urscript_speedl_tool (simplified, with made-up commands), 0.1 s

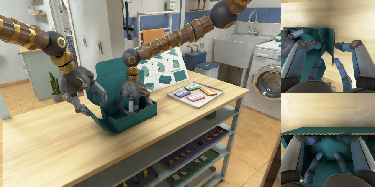R -49 496 787, 0 100 0, -99 0 14, 70, tips 0 -44 179, 44 1 178, 0 45 178, -44 0 179. L -220 376 667, 26 95 19, -11 23 -97, 69, tips 0 44 179, 44 0 179, 0 -44 179, -44 0 179. Base. Camera 1377, -2 44 90, 100 4 0

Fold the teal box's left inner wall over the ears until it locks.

right: speedl(in_tool([0.000, 0.000, 0.000, 0.00, 0.00, 0.00]), a=5)
right: rq_move(162)
right: set_thumb([0.000, 0.000, 0.000])
right: set_index([0.000, 0.000, 0.000])
right: set_middle([0.000, 0.000, 0.000])
right: set_ring([0.000, 0.000, 0.000])
left: speedl(in_tool([-0.007, 0.025, -0.032, 0.17, 0.17, 0.00]), a=5)
left: rq_move(165)
left: set_thumb([0.000, 0.000, 0.000])
left: set_index([0.000, 0.000, 0.000])
left: set_middle([0.000, 0.000, 0.000])
left: set_ring([0.000, 0.000, 0.000])
set_base([0.000, 0.000, 0.00])
